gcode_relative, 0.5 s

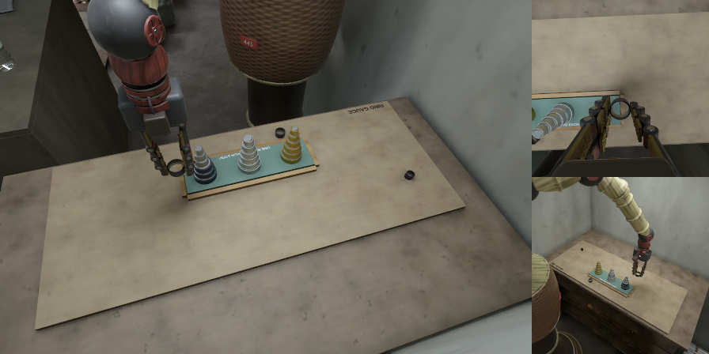R 664 121 153, 2 0 -100, 73 -68 1, 33. Camera 887 446 635, -50 -27 -83, -51 86 3

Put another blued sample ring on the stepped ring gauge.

G91 G1 X-62.2 Y-0.3 Z3.9 A0.0 B0.0 C0.0 S24.4
